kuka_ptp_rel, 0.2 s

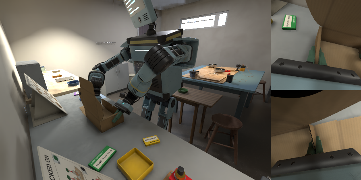R joints 72 29 -79 96 48 -82 67, 502 -126 17, 29 -1 -96, -2 -100 0, 3. L joints 106 14 -139 116 -164 78 -44, 472 98 44, 82 -1 -57, -1 -100 0, 9. Torso joints 501. Base. Camera 771 636 455, -62 -70 -36, -74 67 -4

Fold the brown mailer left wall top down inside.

R: GRIP(4.1)
L: PTP_REL {A1 0.44, A2 0.31, A3 0.37, A4 -0.26, A5 1.49, A6 -1.80, A7 -0.82}
L: GRIP(6.2)
